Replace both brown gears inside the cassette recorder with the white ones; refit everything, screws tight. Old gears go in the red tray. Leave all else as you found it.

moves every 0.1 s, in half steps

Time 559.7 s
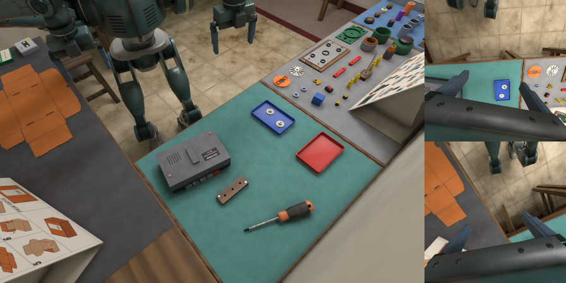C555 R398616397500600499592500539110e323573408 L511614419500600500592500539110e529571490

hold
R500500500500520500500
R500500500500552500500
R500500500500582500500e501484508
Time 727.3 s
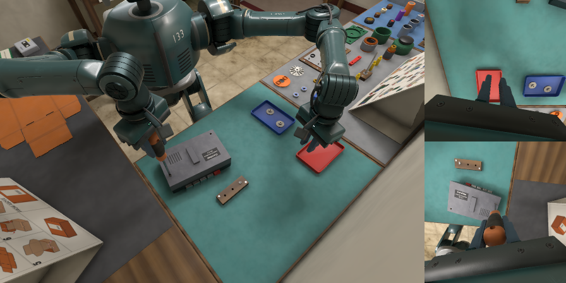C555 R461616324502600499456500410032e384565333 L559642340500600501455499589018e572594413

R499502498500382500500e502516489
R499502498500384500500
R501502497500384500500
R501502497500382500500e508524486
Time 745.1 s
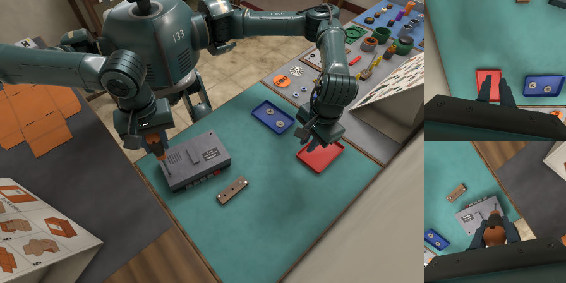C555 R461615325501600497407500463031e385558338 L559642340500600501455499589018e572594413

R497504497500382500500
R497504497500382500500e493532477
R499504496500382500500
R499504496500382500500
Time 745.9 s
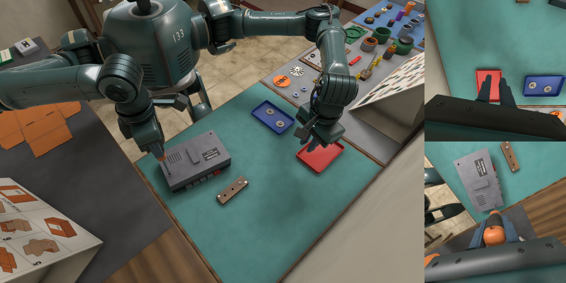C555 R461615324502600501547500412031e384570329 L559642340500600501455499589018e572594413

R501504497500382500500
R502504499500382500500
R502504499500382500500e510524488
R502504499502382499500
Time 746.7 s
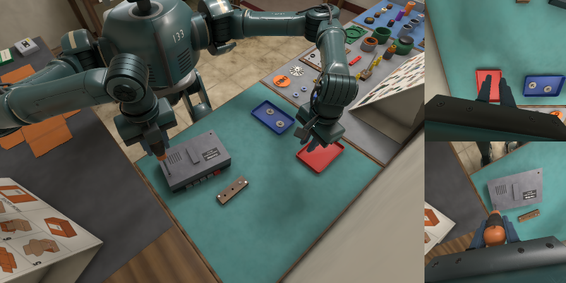C555 R462615324498600501584501555031e389579325 L559642340500600501455499589018e572594413

R501504502502410499500
R501504502502444499500
hold
hold
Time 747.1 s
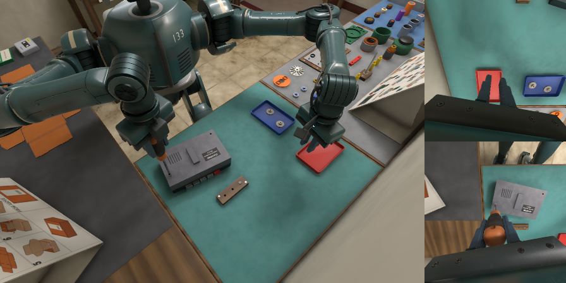C555 R462615324498600501561501579031e389578325 L559642340500600501455499589018e572594413

R500504500500500500500
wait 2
R500494500
R500488500500506500500
R499488498500534500500e498484507
R497494499500568500500e495478510
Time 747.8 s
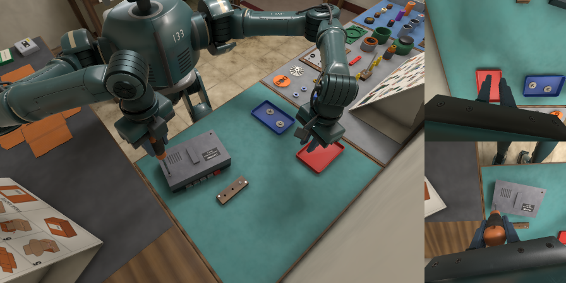C555 R462614324498600501568501574031e389577325 L559642340500600501455499589018e572594413

R497498499500596500500
R498498501501610502500
R498498501501616502500
R500500500500618500500e490476512
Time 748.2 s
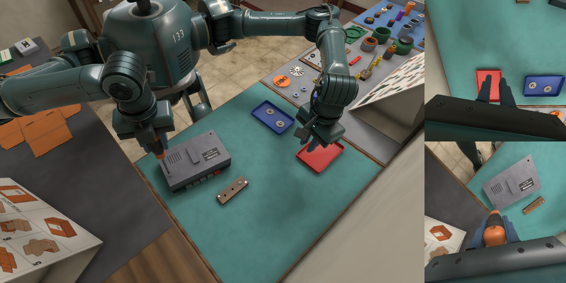C555 R461613324499600502600501508031e387573327 L559642340500600501455499589018e572594413

R497500499498616501500
R498500501500616500500
R498500501500616500500e491476516
R498500501501616502500
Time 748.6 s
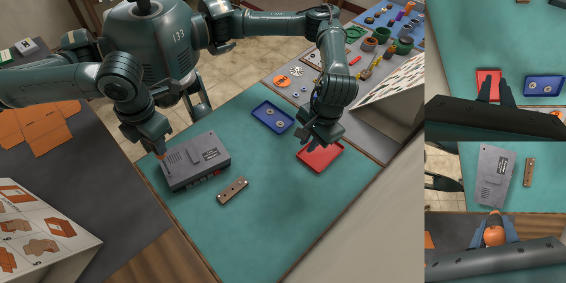C555 R461614324501600502573500432031e385569330 L559642340500600501455499589018e572594413

R499498503501618502500
R501498502500618500500e496470519
R501498502498618501500
R499500503498616501500
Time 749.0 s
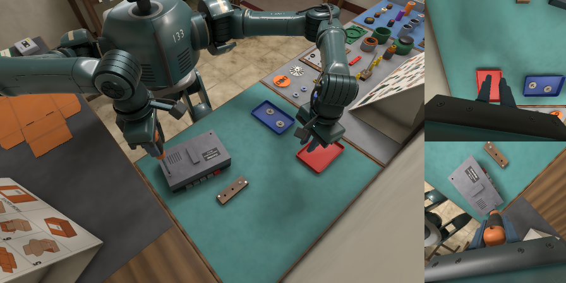C555 R461613324503600500498500400031e384563334 L559642340500600501455499589018e572594413

R501500502501618502500e503468525
R500500500500618500500
R501498502500618500500
R501500502500618500500e511466528
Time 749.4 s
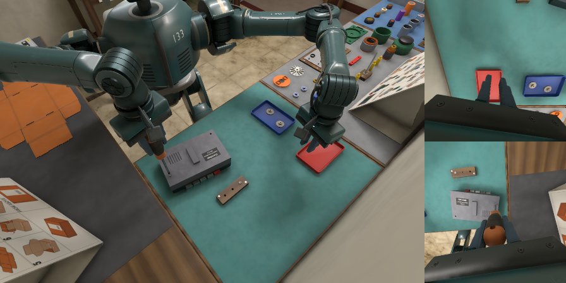C555 R461613324503600498424501435031e385556339 L559642340500600501455499589018e572594413

R503500501501616502500
R503500501501616502500
R502498499500616500500
R502498499498614501500e513482518
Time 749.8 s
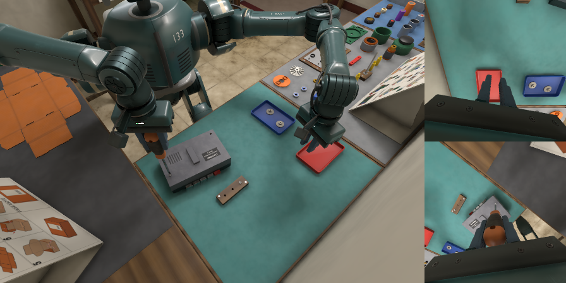C555 R461613324501600497401501513031e388550345 L559642340500600501455499589018e572594413

R502498499498606501500e508496503
R500502500501588502500
R499508498500552500500
R500514500500514500500
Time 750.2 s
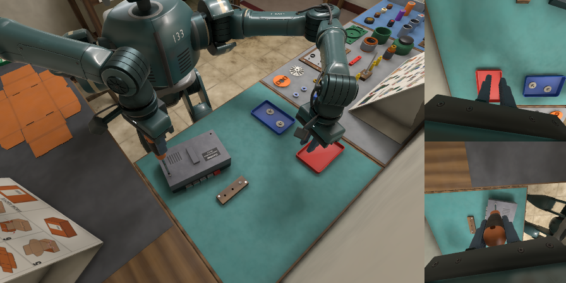C555 R461614324499600496426502567031e389548346 L559642340500600501455499589018e572594413

R500510500500470500500
R499504498500432500500
R497502499500404500500
R497502499499390498500
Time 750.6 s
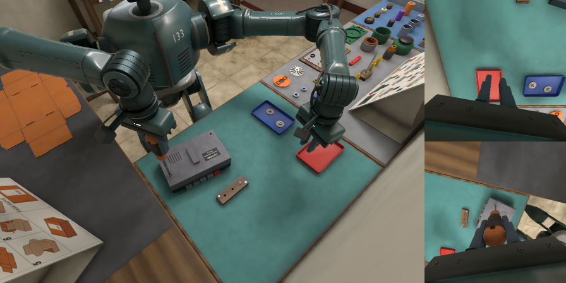C555 R461615324500600497406501533031e388552342 L559642340500600501455499589018e572594413

R497502499499384498500
R497502499500384500500
R497502499500384500500e489532476
R497502499500384500500
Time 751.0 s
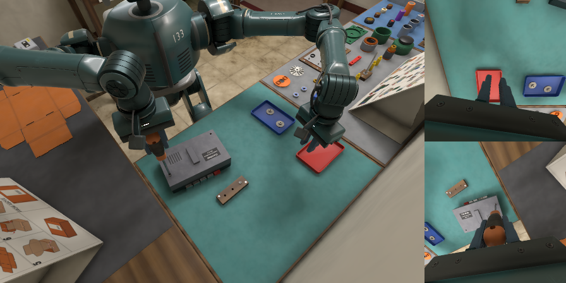C555 R461615324502600498412501453031e385559337 L559642340500600501455499589018e572594413

R497502499500382500500
R499502498500382500500e497530480
R499502498500382500500e499522485
R499502498500384500500e502516489
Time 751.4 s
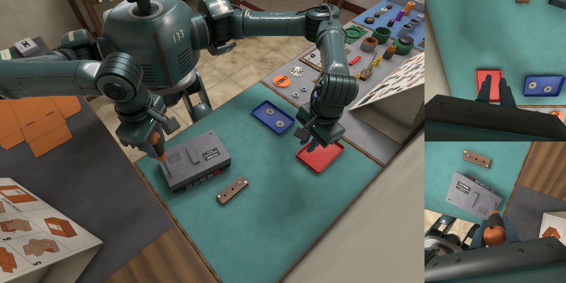C555 R461615324503600500476500403031e384565333 L559642340500600501455499589018e572594413

R499502498500382500500
R499502498500382500500
R499502498500384500500e507524485
R501502497500384500500
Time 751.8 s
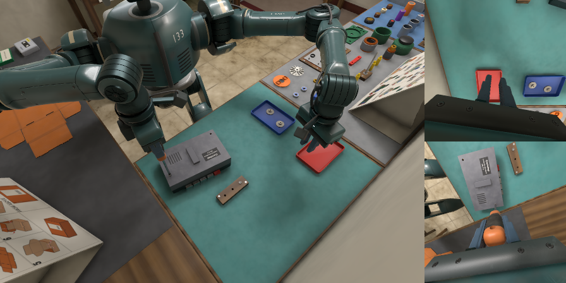C555 R461615324502600502557500418031e384570329 L559642340500600501455499589018e572594413

R502502499500384500500
R502502499500384500500e511520489
R502502499500382500500
R503502501500382500500
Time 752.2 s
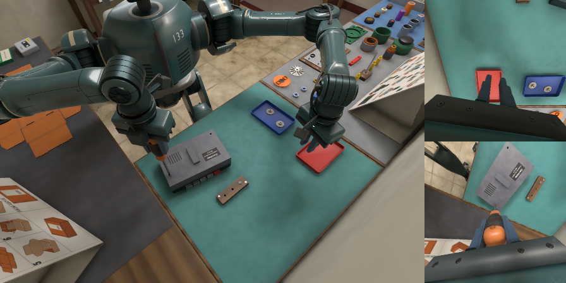C555 R461615324500600502599500487031e387575327 L559642340500600501455499589018e572594413

R503502501500384500500e511520489
R503502501500384500500
R501502502500394500500
R501502502500410500500e507512495
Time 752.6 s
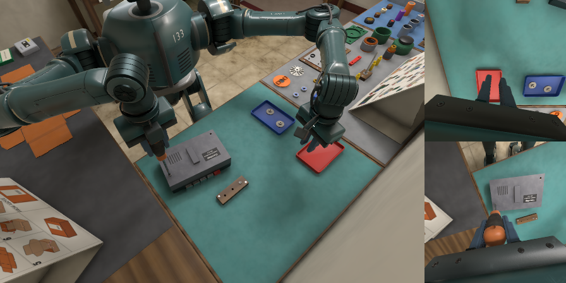C555 R462615324498600501578501563031e389579325 L559642340500600501455499589018e572594413

R500502500500446500500
hold
hold
hold
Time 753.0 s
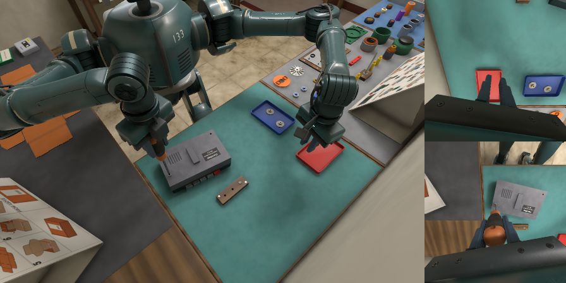C555 R462615324498600501561501580031e389580325 L559642340500600501455499589018e572594413

R500482500e501478508
R494462502e496462517
R479456506500506500500e479462519
R455468511500512500500e457470521
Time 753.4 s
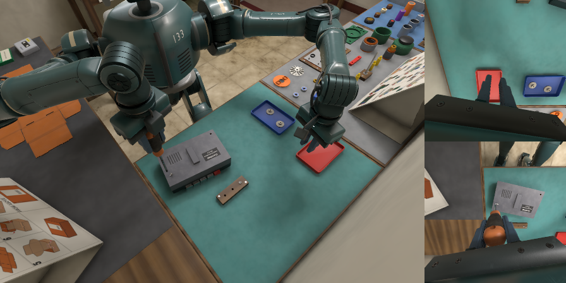C555 R460610325498600501562501579031e387574327 L560642340500600501455499589018e572594412

R426482513500520500500e426478524
R402492518500526500500e404494528
R388496521500530500500e394510532
R386498522501530502500e398522535
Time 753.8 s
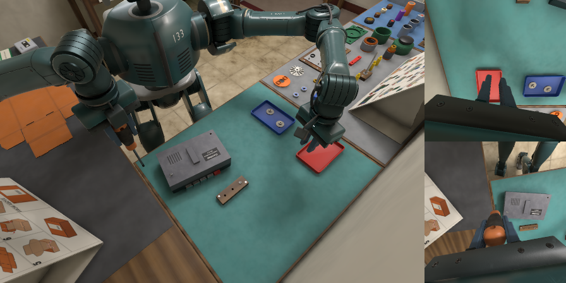C555 R441607328499600501574501567031e369573333 L559642340500600501455499589018e572594413

R389498523501530502500e402526540
R389496523501530502500e404532545
R388496521501528502500e409540548
R394498519501526502500e419542550
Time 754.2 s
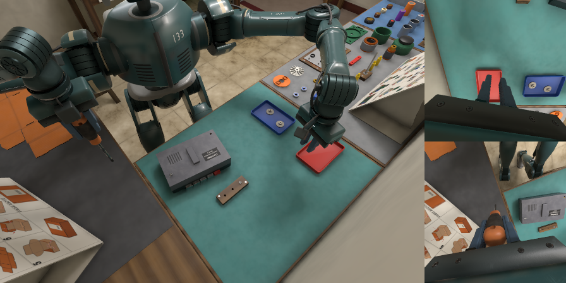C555 R418606332498600501587501550031e349579342 L559642340500600501455499589018e572594413

R414498516500522500500
R440498512500516500500 L496500500
R471498507501508502500 L477502496
R490498502 L452504493
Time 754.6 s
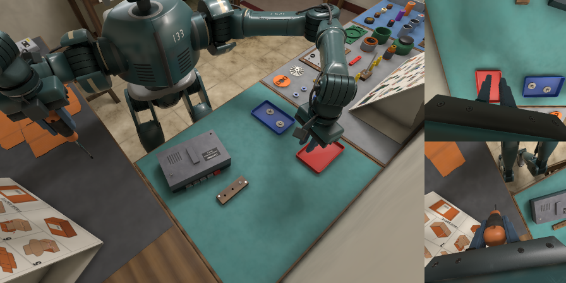C555 R404606335499600502592500539031e339586348 L558642340500600501455499589018e572594412

L425504490
L403504488
R500500500 L395504484
L391506484
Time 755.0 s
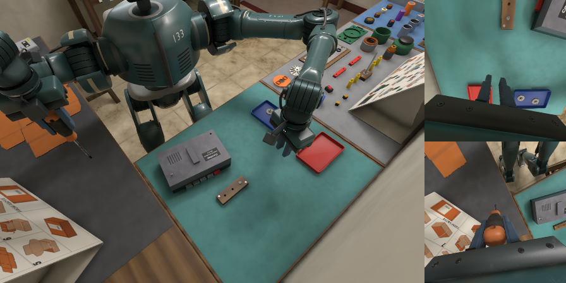C555 R404606335498600502592501539031e339586348 L539643337500600501455499589018e569593405

L394506485e466488451
L394506487
L392504486
L394504485
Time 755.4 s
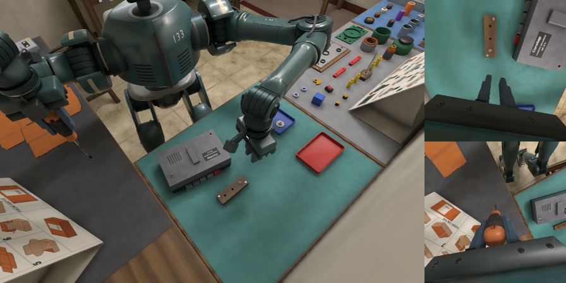C555 R404606335498600502592501539031e339586348 L517644333500600502455499589018e561591393

L392504486
L394506485
L392506486
L394506485
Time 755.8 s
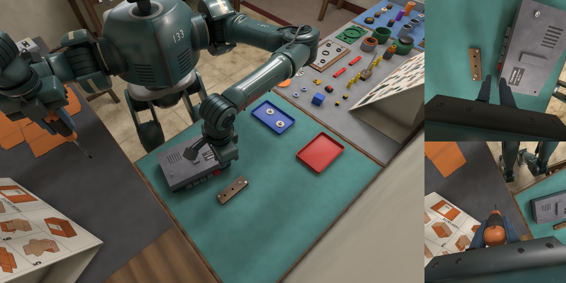C555 R404606335498600502592501539031e339586348 L495645330500600502455498589018e548591381

L394504485
L394504485
L395504484
L403504486e419496467
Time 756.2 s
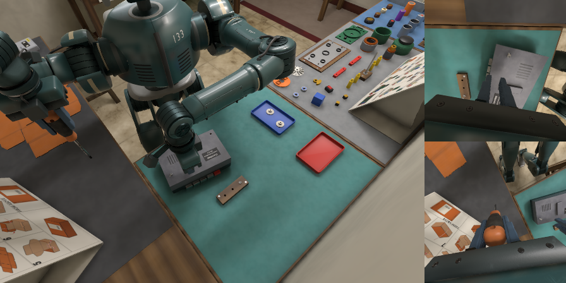C555 R404606335498600502592501539031e339586348 L473646326500600502455498589018e532591372

L421504490
L446502493
L473502496
hold
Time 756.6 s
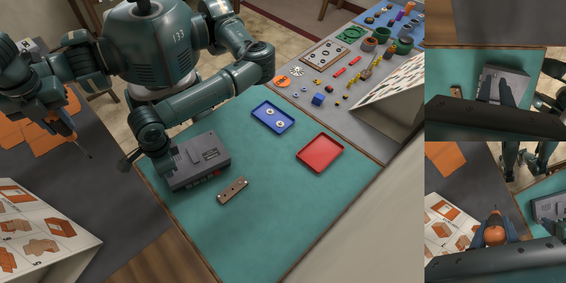C555 R404606335498600502592501539031e339586348 L460647325500600502455498589018e521590368

hold
hold
L500500500
L500502500
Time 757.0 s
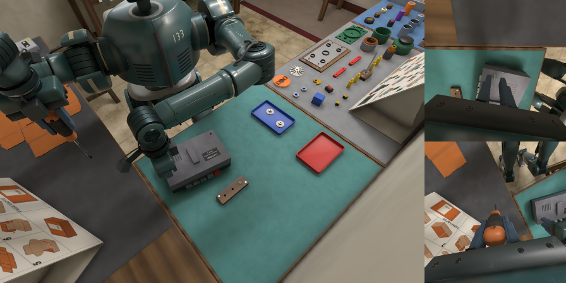C555 R404606335498600502592501539031e339586348 L460647324500600501455499589018e521590368

L502514499
L504526499498498501500
L504530499
L502524499500500500500
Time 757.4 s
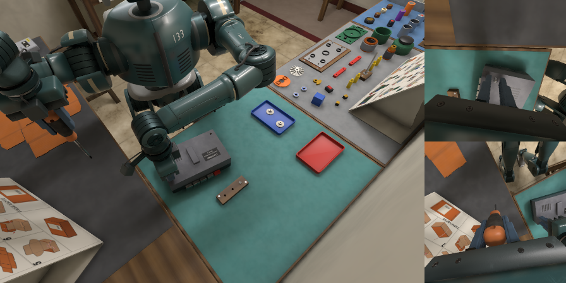C555 R404606335498600502592501539031e339586348 L461652324499600501454499589018e522593368

L500514500
hold
hold
L500500500500500500482
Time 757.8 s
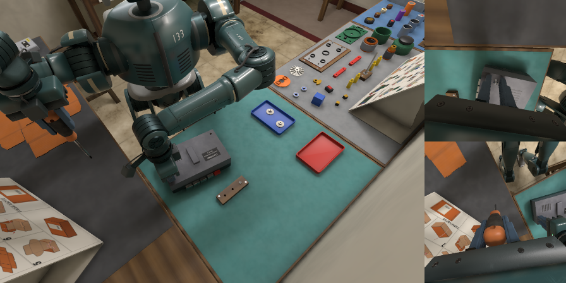C555 R404606335498600502592501539031e339586348 L461653324499600501454499589018e522594367

hold
hold
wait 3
L500498500
L500494500
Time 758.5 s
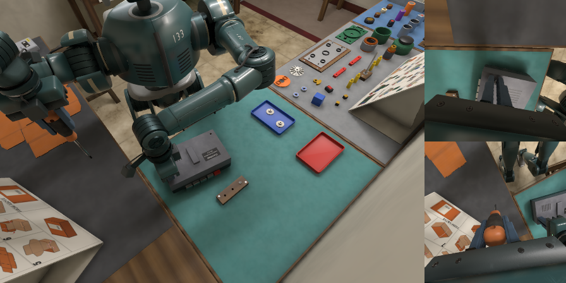C555 R404606335498600502592501539031e339586348 L461653324499600501454499589008e522593367

hold
L502494499
L502492499
L500488500
